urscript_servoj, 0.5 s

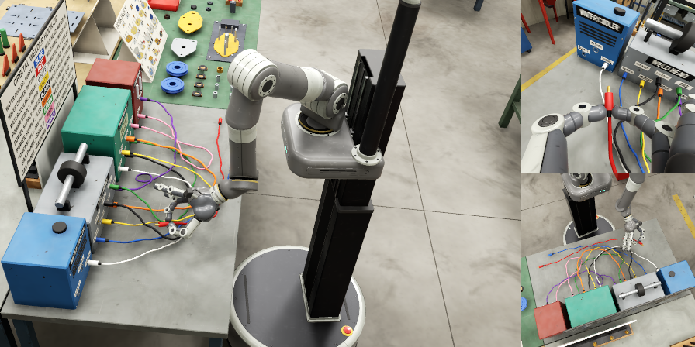R joints -42 53 -5 138 46 -72 108, 522 206 153, 80 10 -59, 25 -95 17, 7, tips 0 -15 158, 30 126 156, 0 16 160, -30 124 158. Torso joints 921. Base. Camera 465 1417 1490, -13 -73 -67, -99 8 9
servoj([-0.7365, 0.9207, -0.0887, 2.4077, 0.8018, -1.2569, 1.8867])
rq_move(243)
set_thumb([0.000, -0.015, 0.158])
set_index([0.030, 0.126, 0.156])
set_middle([0.000, 0.016, 0.160])
set_ring([-0.030, 0.124, 0.158])
set_torso([0.921])
set_base([0.000, 0.000, 0.0000])

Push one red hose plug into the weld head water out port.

servoj([-0.6535, 0.8971, -0.1575, 2.1440, 0.9216, -0.6801, 1.5552])
rq_move(255)
set_thumb([0.000, 0.001, 0.147])
set_middle([0.000, -0.009, 0.143])
set_ring([-0.030, 0.126, 0.156])
set_base([0.000, 0.000, 0.0002])
